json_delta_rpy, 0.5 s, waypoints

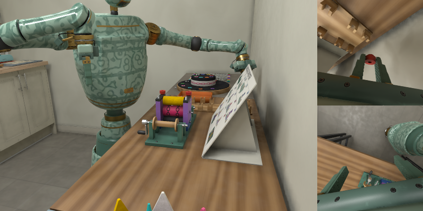R 363 -330 260, 0 0 -100, -90 43 0, 110. L 570 501 136, 48 -24 -85, 47 88 2, 24. Base. Camera 1169 -742 424, -69 65 -30, 69 72 -3

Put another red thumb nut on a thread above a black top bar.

{"right": {"position": {"x": 0.1, "y": -0.3, "z": -0.8}, "rotation": {"roll": 0.4, "pitch": -0.2, "yaw": 0.2}}, "left": {"position": {"x": -19.5, "y": -78.2, "z": 90.0}, "rotation": {"roll": 0.4, "pitch": 1.9, "yaw": 7.0}, "grip": 0.18}, "base": {"forward": 0.1, "left": 0.2, "turn_left": 0.0}}
